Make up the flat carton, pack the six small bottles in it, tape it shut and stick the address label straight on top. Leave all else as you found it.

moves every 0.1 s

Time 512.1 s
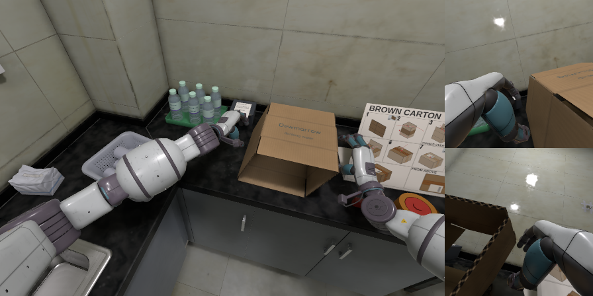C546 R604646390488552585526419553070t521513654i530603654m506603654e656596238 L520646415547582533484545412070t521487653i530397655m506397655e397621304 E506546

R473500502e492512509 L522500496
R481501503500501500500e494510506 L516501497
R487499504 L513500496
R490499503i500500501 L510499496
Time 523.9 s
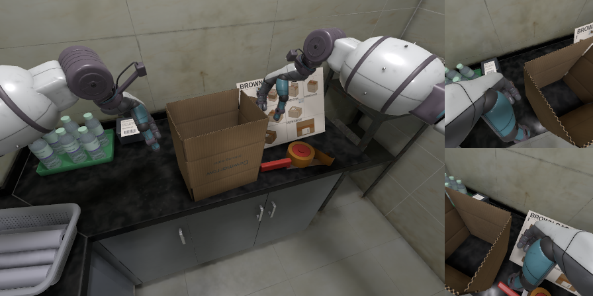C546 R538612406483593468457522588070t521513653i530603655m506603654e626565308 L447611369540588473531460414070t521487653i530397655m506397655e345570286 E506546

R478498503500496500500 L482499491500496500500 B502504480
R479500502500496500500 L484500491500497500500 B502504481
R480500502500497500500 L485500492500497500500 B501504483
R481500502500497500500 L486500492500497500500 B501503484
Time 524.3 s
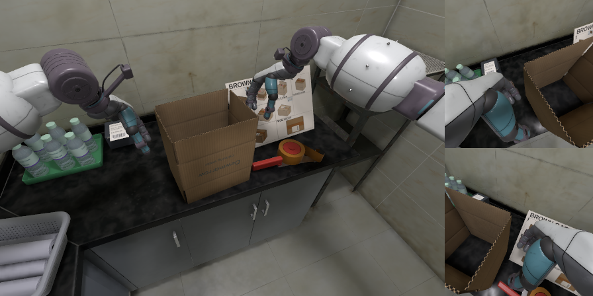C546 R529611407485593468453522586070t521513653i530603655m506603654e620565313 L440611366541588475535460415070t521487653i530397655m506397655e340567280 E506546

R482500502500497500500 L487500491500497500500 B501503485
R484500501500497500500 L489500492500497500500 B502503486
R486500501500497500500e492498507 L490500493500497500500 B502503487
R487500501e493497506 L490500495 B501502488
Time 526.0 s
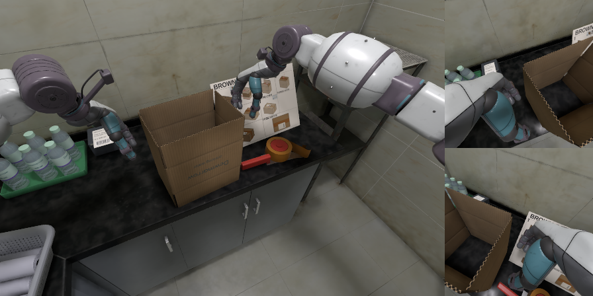C546 R518611408486594469446519582066t521515653i530601655m506602654e614565317 L432610360541589481540463416066t521485653i530399655m506398655e335561270 E506546

R494487494511495505500t500505500i500495500m500495500 L507491500513504507500t500496500i500505500m500506500
R494486493512494506500t500504500i500495500m500495500 L507490500515504508500t500496500i500505500m500506500
R494486493512494507500t500504500i500495500m500495500 L508489500516504508500t500496500i500505500m500506500
R495490495509496506500t500504500i500495500m500495500 L507490500516505508500t500496500i500505500m500506500
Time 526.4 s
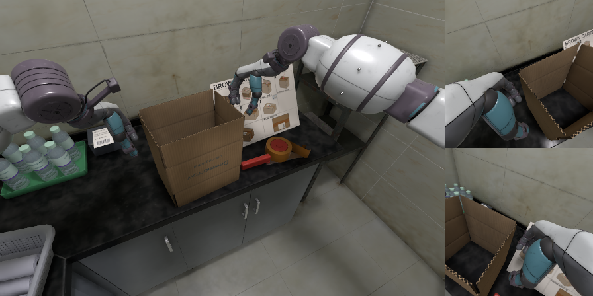C546 R515606406482596481440505580056t522520653i530596655m506596654e619568313 L434607361532594494539481410056t522481653i530405655m506405655e334560270 E506546

R496494497506497504500t500504500i500494500m500495500 L507491501515505507500t500496500i500505500m500506500
Rt500504500i500494500m500495500 L506493501512503506500t500496500i500505500m500506500
Rt500504500i500494500m500495500 L504495500508502504500t500496500i500505500m500506500
Rt500504500i500494500m500495500 L502498500504501502500t500496500i500505500m500506500
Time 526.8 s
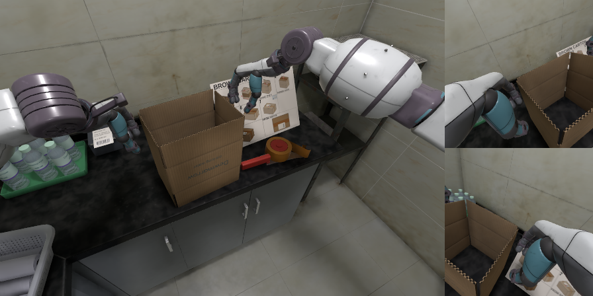C546 R514604406478597487437496578043t522525653i530588655m506589654e621569311 L437604362523597512534503406043t522476653i530412655m506413655e334561270 E506546

R500500500t500504500i500494500m500495500 Lt500495500i500505500m500506500
Rt500504500i500494500m500495500 Lt500495500i500505500m500506500
Rt500504500i500494500m500495500 Lt500495500i500505500m500506500
Rt499504500i500494500m500495500 Lt499495500i500505500m500506500
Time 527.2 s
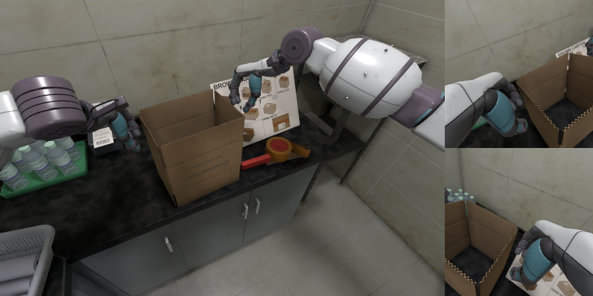C546 R514604405478597487437496578032t522529653i529580655m506583654e621569311 L437603362522597513534505406031t522470654i530418655m506421655e334561270 E506546

Rt499504500i500494500m500495500 Lt499495500i500505500m500506500
Rt500505500i500494500m500495500 Lt500495500i500505500m500506500
Rt500505500i500494500m500495500 Lt500494500i500505500m500506500
Rt500505500i500494500m500495500 Lt500494500i500506500m500506500
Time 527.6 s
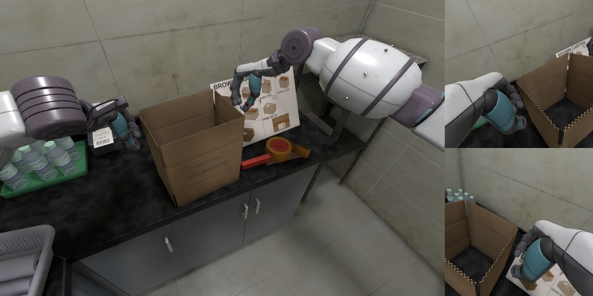C546 R514604405478597487437496578020t522534653i529573655m506577654e621569311 L437603362522597513534505406018t521464654i530424655m506428655e334561270 E506546

Rt500505500i500493500m500495500 Lt500494500i500506500m500506500
Rt500505500i500493500m500495500 Lt500494500i500506500m500506500
Rt500505500i500495499m500495500 Lt500494500i500506500
Rt500505500m500495500 Lt500494500i500506500m500502499
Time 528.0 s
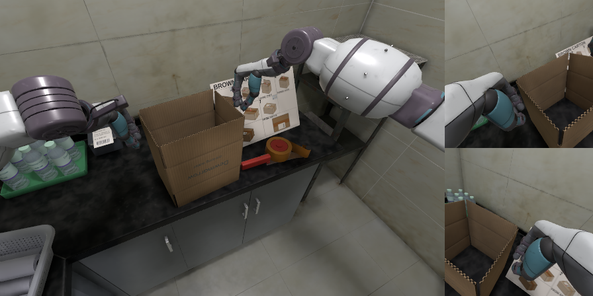C546 R514604405478597487437496578007t522540653i529565655m506570655e621569311 L437603362522597513534505406004t522457654i530431655m506435655e334561270 E506546

Rt500505500m500495500 Lt500494499
R495500497t500505500m500495500 L504500502t500494500
R485500491t500505500 L512500507t500497499i500503499m500501500
R475500486t500505500 L521501512t501487496i500510496m500504498
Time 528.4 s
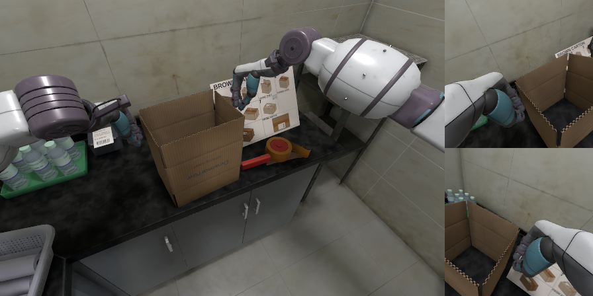C546 R511604404477597487438496578000t522546653i529564654m506565655e620570312 L439603363522597513534505406000t522451654i530435655m506436654e336563272 E506546

R469502483t500505500e493499505 L528502516t503476490i499518492m500508496
R467506483t500508498i500495499m500498499 L531505518t502482493i499513494m500505497
R467511482t502519493i500488496m500494497 L532510519t501491496i500507497m500501499
R468516482t501512495i500492497m500497498 L531516517t501499499i501502499m500498501e525523531
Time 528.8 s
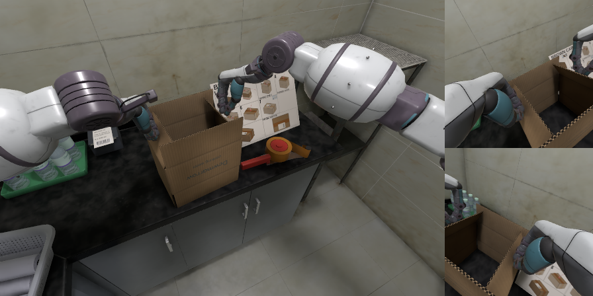C546 R499606398478597487438496578000t521550653i530563654m506562654e617570314 L450606370522597512534504406000t520449652i529436654m506439653e345573286 E506546

R470521483t501505498i500497499m500501500 L529521517t501501500i501500500m500498501e524521527
R473527486500499498500t500501499i500500499 L526525516499500501500
R475531490499499495500 L521530516496500502500
R480533497499500492500 L513533515493500503500
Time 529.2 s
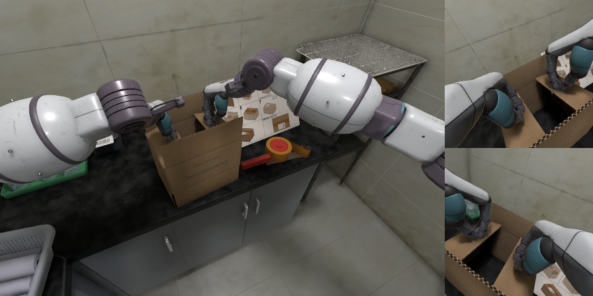C546 R489615392481597487437498578000t520549653i530564654m506563653e611575316 L460614376521597510534503406000t520451652i530436654m506438653e354581296 E506546

R488537503498500489500t502514495i500491497m500497499e478501513 L504537512490500504500t501494498i500504499m500501500
R497538508498500489500t504526489i499483493m500494498e481500511 L494537507490500504500t500499500i500501500m500498502
R507536512499499491500t505533485i499479490m501492496 L486535501492501503500
R515530513499499494500 L481529495495500502500t500499500
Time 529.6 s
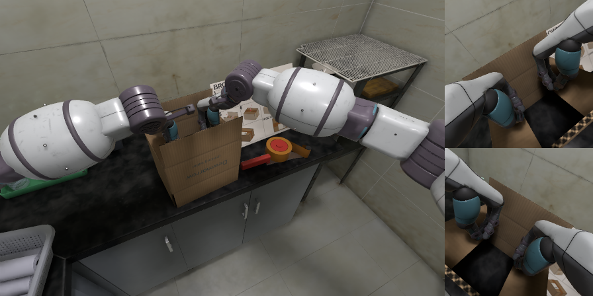C546 R487628394494599485437508577000t520552652i530563654m506559652e604575320 L459628378516599497533492406000t521451653i530436655m506439653e358585298 E506546

R518523512500500497500i498479490 L480522491498500501500t501498499
R515513509m500494497 L485514492i500501499
Rt504524489i501483492m499496498 L492507496500500500500
R503502502t502517493i499489495m499498499
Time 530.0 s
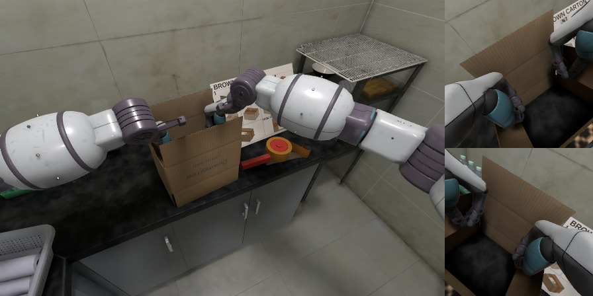C546 R493634397497599485437510577000t521553652i531562654m507560652e604577319 L453634375515599495533490406000t521451652i530436654m506439653e354585293 E506546

R501502501t501509496i499494497m499501500 Li500502500
Rt500501499i499499500m499503502
Rt500497500i499502501m499504503 Lt501497500i499503499
hold
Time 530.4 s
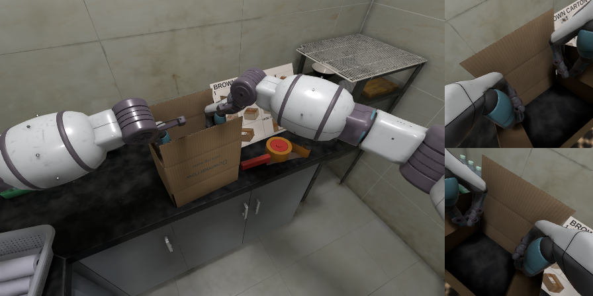C546 R493635398497599485437510577000t520551652i532564654m505561652e605577319 L453635375515599495533490406000t521451652i530436655m506438653e354585293 E506546

Lt501497500
Rm500503501
Rt501508497i500494497m500500499
Rt503521492i499486494m501495497
Rt504530486i499480490m501492495
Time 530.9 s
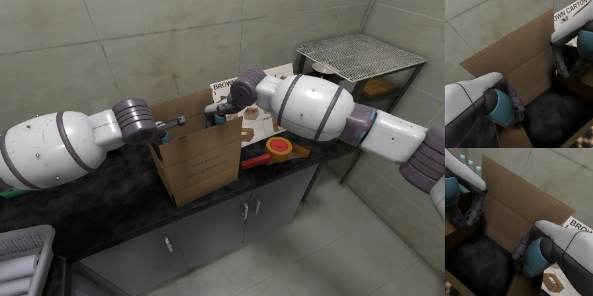C546 R493635398497599485437510577000t520552651i532563654m505562653e605577319 L453635375515599495533490406000t521451653i530436654m506438654e354585293 E506546

Rt503521491i499486494m501494497 Lt501498499i500502499
Rt503512495i502491496m500497499
Rt503505497i506495498m500499500
Rt500497500i499501500m499502501
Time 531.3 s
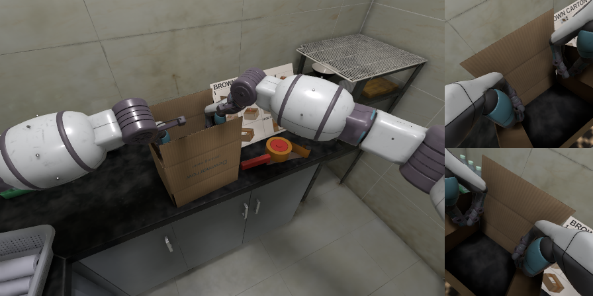C546 R493635398497599485437510577000t520554650i533563654m505562653e605577319 L453635375515599495533490406000t521451653i530436654m506438654e354585293 E506546

Rt499494500i499503501m499503501 Li500502500
Rt500495501
Rt500497501m500502501
Rt501508498i499495498m501499499
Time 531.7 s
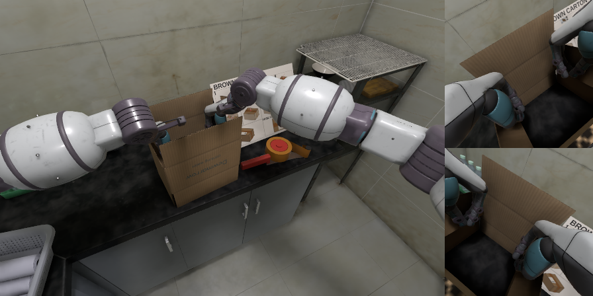C546 R493635398497599485437510577000t520549650i532566655m505563653e605577319 L453635375515599495533490406000t521451653i530436655m506438654e354585293 E506546

Rt503521492i498486494m501494497
Rt505531486i498479490m501491495
Rt504524490i498484493m501493497 Li500503499
Rt504515494i501488495m501495498
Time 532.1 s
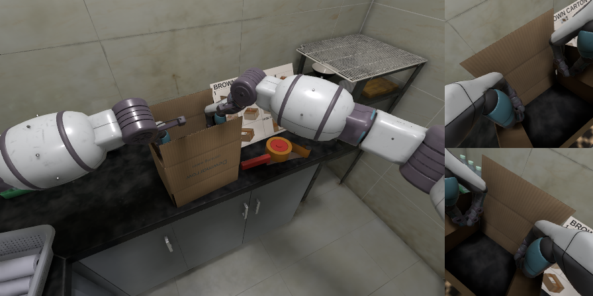C546 R493635398497599485437510577000t517554649i526564654m505562653e605577319 L453635375515599495533490406000t521451653i530436655m506438654e354585293 E506546

Rt504508497i504493498m500498500
Rt501500499i500499499m499500500 Li500502499
Rt500494501i499503501m499502501
Rt500494501m500502501
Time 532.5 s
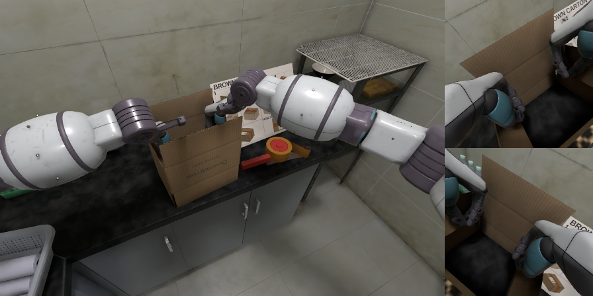C546 R493635398497599485437510577000t520553650i532564654m505563654e605577319 L453635375515599495533490406000t521451653i530436654m506438654e354585293 E506546

R500496500i500502501 L500496500e499495501
R499484500t500500501i499499500m500501501 L501484501e499491504
R497469499t502515496i499490496m501496498 L502469502e500488508
R495454497t504527490i498481492m501491495 L504454502e502486512
